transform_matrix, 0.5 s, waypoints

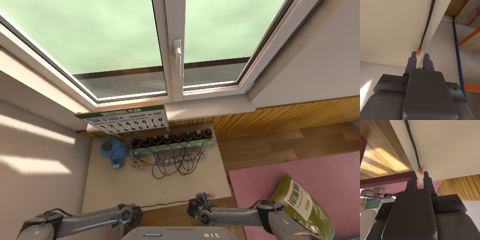R 63 -190 50, 8 -54 -84, 99 14 0, 21. L -13 349 50, -9 54 -84, -99 -15 0, 20. Base. Head 0 66. Camera 219 0 1016, 41 0 -91, 0 -100 0
right matrix: -0.114 0.990 0.078 0.063 0.831 0.138 -0.539 -0.190 -0.545 0.003 -0.838 0.050; gripper: 0.021
left matrix: 0.127 -0.988 -0.085 -0.013 -0.829 -0.153 0.538 0.349 -0.545 0.002 -0.838 0.050; gripper: 0.020
base: 0.000 0.000 0.000
head: 0.000 1.154

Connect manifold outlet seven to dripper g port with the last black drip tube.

right matrix: -0.093 0.990 0.103 0.068 0.681 0.139 -0.719 -0.219 -0.726 0.003 -0.688 0.023
left matrix: 0.099 -0.989 -0.107 -0.016 -0.682 -0.146 0.717 0.379 -0.725 0.002 -0.689 0.022
